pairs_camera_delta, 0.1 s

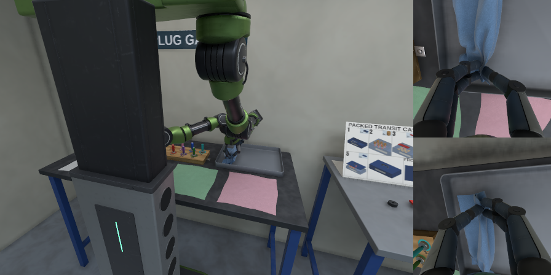R 203 39 1303, -9 80 59, 96 23 -16, 0, tips 0 -7 144, 12 7 146, -12 7 146. L 148 107 1135, 3 85 52, 96 12 -25, 0, tips 0 7 144, 12 -10 145, -12 -8 146. Base. Camera 577, 1 -93 -38

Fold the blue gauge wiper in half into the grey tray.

R: position x=+17 y=+16 z=+1 rotation rx=+0.0 ry=+0.1 rz=-0.1 thumb thumb_x=+0 thumb_y=+3 thumb_z=-1 index index_x=+0 index_y=-4 index_z=-1 middle middle_x=+0 middle_y=-3 middle_z=-1 | L: position x=+17 y=+15 z=+1 rotation rx=+0.1 ry=+0.1 rz=-0.2 thumb thumb_x=+0 thumb_y=-3 thumb_z=-1 index index_x=+0 index_y=+3 index_z=-1 middle middle_x=+0 middle_y=+4 middle_z=-1 | base forward=+0 left=+0 turn_left=+0.0
